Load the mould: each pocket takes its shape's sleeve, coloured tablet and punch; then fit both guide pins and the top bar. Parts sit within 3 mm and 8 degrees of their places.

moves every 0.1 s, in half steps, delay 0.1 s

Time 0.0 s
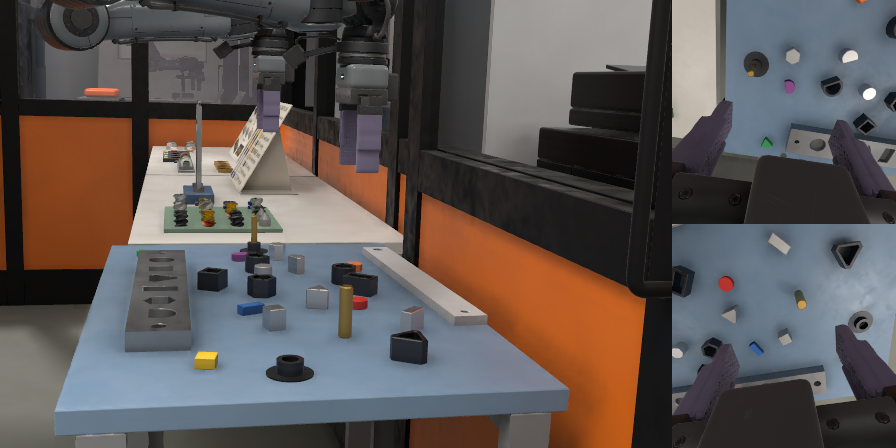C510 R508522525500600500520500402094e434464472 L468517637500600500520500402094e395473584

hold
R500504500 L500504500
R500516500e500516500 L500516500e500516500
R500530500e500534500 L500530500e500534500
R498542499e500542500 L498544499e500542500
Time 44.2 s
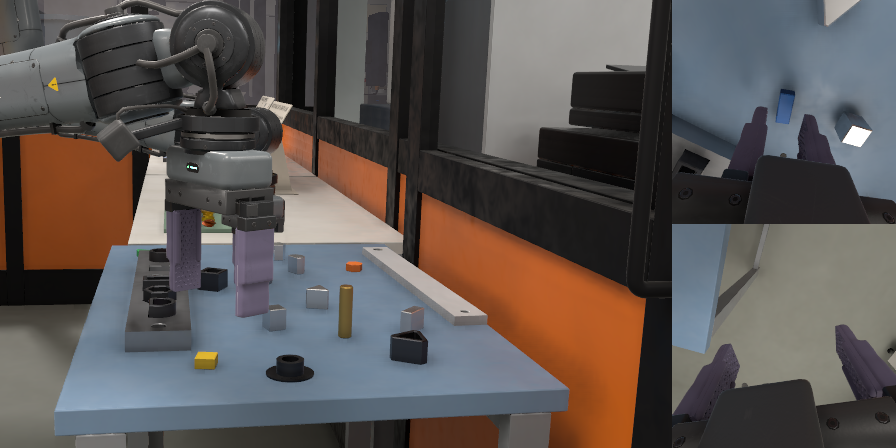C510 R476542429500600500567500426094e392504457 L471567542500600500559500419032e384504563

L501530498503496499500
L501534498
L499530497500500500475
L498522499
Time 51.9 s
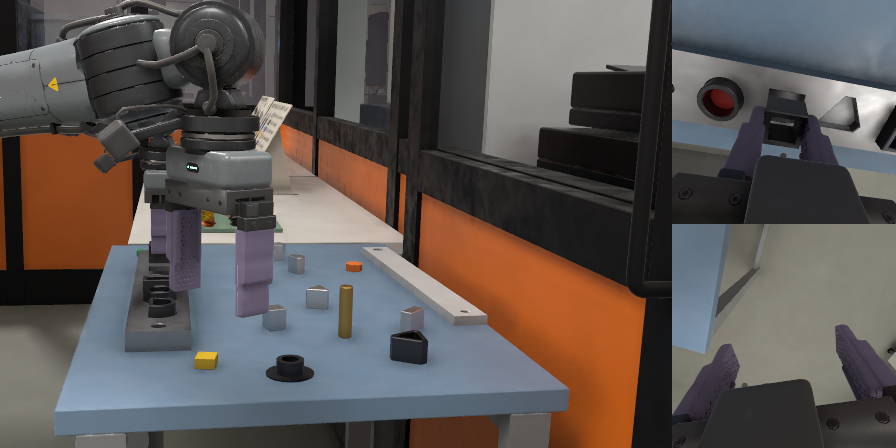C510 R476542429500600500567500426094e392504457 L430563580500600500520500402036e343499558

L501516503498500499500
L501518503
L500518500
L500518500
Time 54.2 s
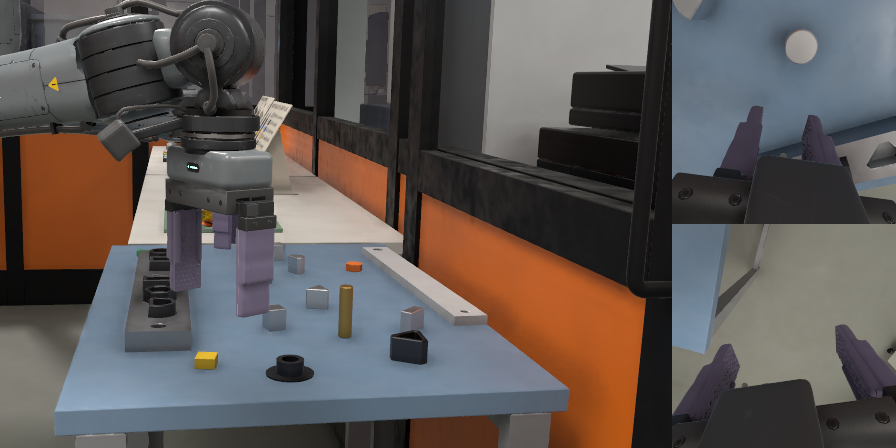C510 R476542429500600500567500426094e392504457 L462563597500600500456500410040e382504568

L594508550501556498500
L581514544501550498500
L556516532500534500500
L535512520500520500500
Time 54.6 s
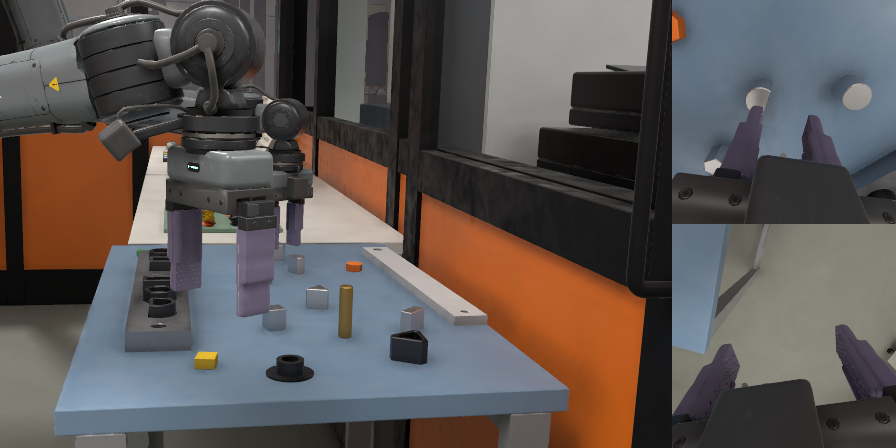C510 R476542429500600500567500426094e392504457 L482566607500600500424500434040e400499582

L514506507
L503502502499502497500
L498502499
hold
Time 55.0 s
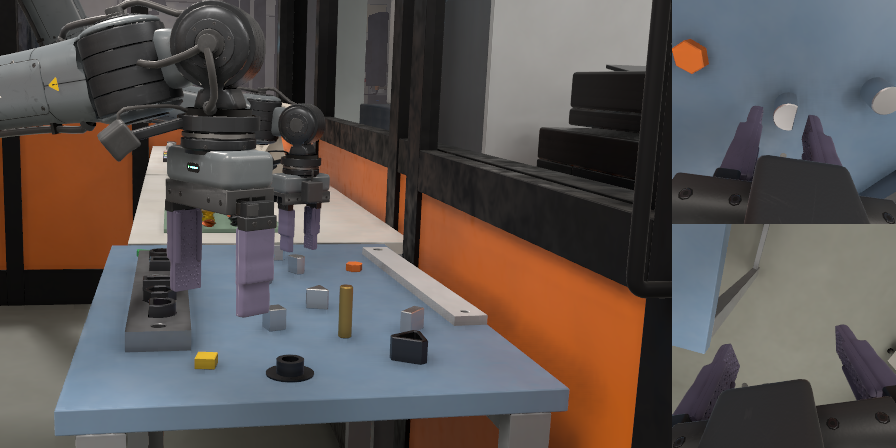C510 R476542429500600500567500426094e392504457 L485567609500600500420500440040e402498584

hold
hold
L500508500
L500518500502498501500
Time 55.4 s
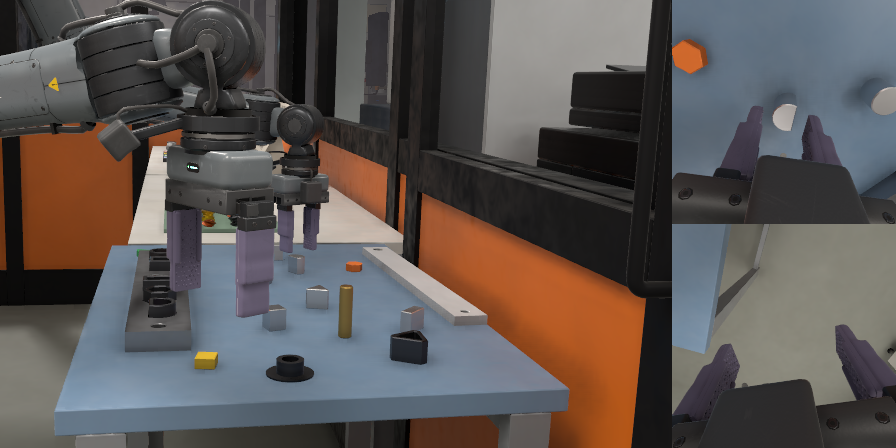C510 R476542429500600500567500426094e392504457 L485568609500600500420500439040e402498584

L501522503
L499520502500500500472
L500514500
L501508498
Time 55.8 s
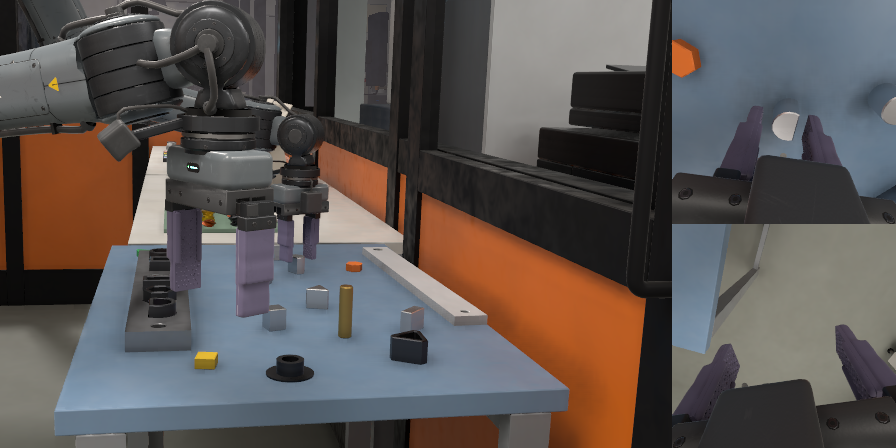C510 R476542429500600500567500426094e392504457 L484572609500600500421500439035e402498586

hold
hold
hold
hold
L498486499
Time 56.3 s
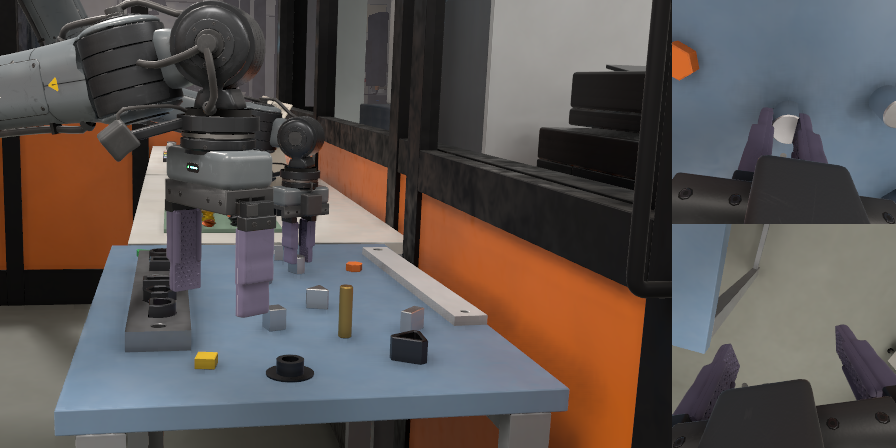C510 R476542429500600500567500426094e392504457 L485572609500600500421500439022e402498586

L497472493
L488456471500504500500
L478448442499508502500
L466456418499512502500
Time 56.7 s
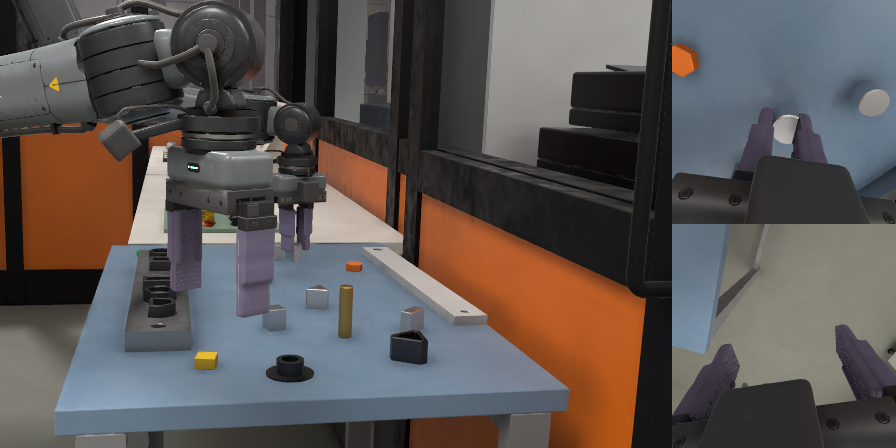C510 R476542429500600500567500426094e392504457 L482563602500600500419500441022e398500578

L458472400500514500500
L454484391500514500500
L455492389499514502500
L457496391499516502500
